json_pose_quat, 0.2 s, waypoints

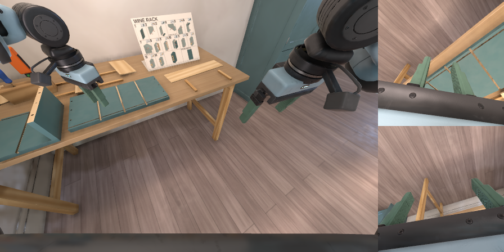R 467 -197 199, 16 7 -99, -35 94 1, 110. L 571 310 154, 4 -2 -100, 42 91 0, 40. Base. Head 0 50. Camera 225 0 430, 64 0 -77, 0 -100 0
{"right": {"position": [0.467, -0.197, 0.199], "rotation": [0.083, -0.177, 0.981, 0.019], "gripper": 0.110}, "left": {"position": [0.571, 0.310, 0.154], "rotation": [0.023, 0.216, 0.976, -0.005], "gripper": 0.040}, "base": [0.000, 0.000, 0.000], "head": [0.001, 0.872]}

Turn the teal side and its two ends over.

{"right": {"position": [0.467, -0.196, 0.189], "rotation": [0.084, -0.176, 0.981, 0.021], "gripper": 0.109}, "left": {"position": [0.572, 0.310, 0.144], "rotation": [0.024, 0.216, 0.976, -0.005]}}
